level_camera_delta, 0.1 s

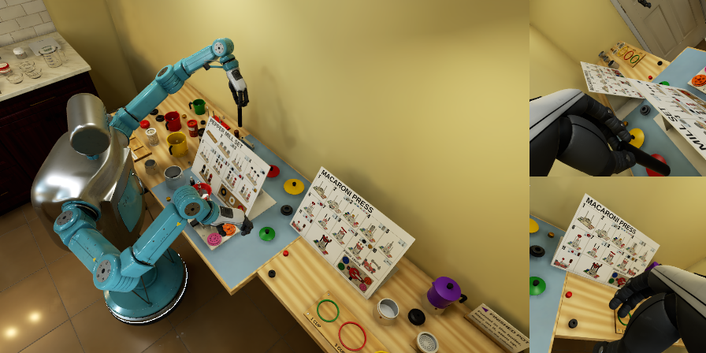R -99 875 553, 0 100 0, 98 0 18, 44, tips 15 17 124, 24 76 125, 6 76 125. L -109 818 1134, 0 100 0, -63 0 78, 10, tips 15 -35 125, 24 -60 125, 6 -60 126. Base. Camera 1199, 0 75 67, 100 0 0

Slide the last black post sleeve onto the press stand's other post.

R500500500500500500501t500501500i500500500m500500500 L501474450500480500490t500494498i500502500m500504499 B500500500
